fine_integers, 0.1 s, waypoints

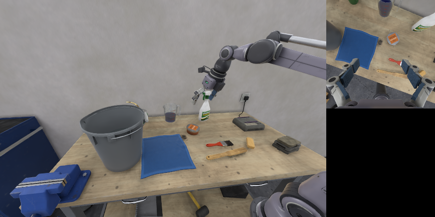R 411 -20 316, 39 -5 -92, -10 -99 1, 106. Camera 78 430 520, 76 -49 -42, -54 -84 0
41059,-2012,31593,30414,-1543,6166,10595

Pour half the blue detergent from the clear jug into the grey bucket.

46256,-5167,26977,29748,-2107,8372,10598
